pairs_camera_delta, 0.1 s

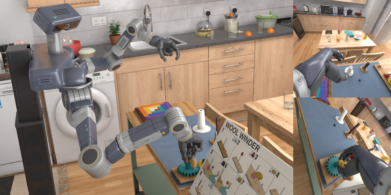R 157 231 1339, 6 94 34, 54 -32 78, 18, tips 14 30 124, 24 63 125, 6 63 125, -10 41 63, -21 39 57. L 117 -191 1697, 33 90 -29, -91 21 -37, 50, tips 15 -15 124, 24 -79 125, 6 -80 125, -10 -40 66, -22 -39 59. Base. Camera 782, -7 -93 -35

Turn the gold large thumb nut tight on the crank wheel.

R: position x=+0 y=-1 z=+1 rotation rx=+2.2 ry=+25.3 rz=+9.1 grip=-15 thumb thumb_x=+2 thumb_y=+13 thumb_z=-4 index index_x=-1 index_y=-6 index_z=-2 middle middle_x=+0 middle_y=-7 middle_z=-3 ring ring_x=+0 ring_y=+0 ring_z=-3 little little_x=+1 little_y=+0 little_z=-2 | L: position x=+0 y=+0 z=+1 rotation rx=-0.1 ry=+0.0 rz=+0.0 grip=-1 thumb thumb_x=+0 thumb_y=+0 thumb_z=+0 ring ring_x=+0 ring_y=+0 ring_z=+0 little little_x=+0 little_y=+0 little_z=-1 | base forward=+0 left=+0 turn_left=+0.0
